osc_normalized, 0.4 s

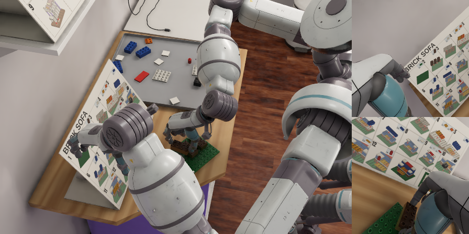R 507 298 69, 0 2 -100, 100 7 0, 38, tips 22 18 153, 21 97 154, 9 55 79. L 578 605 302, 0 0 -100, -100 0 0, 119, tips 21 14 152, 30 -130 154, 6 -130 154. Base. Camera 107 1064 1183, 32 -58 -75, -87 -49 1

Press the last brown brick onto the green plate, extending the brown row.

[-0.031, 0.087, -0.124, 0.006, 0.008, -0.411, 0.62, 0.000, 0.000, 0.000, 0.000, 0.000, 0.000, 0.000, 0.000, 0.000, 0.000, 0.000, 0.000, 0.000, 0.000, 0.000, -1.00, 0.000, 0.000, 0.000, 0.000, 0.000, 0.000, 0.000, 0.000, 0.000, 0.000, 0.000, 0.000]
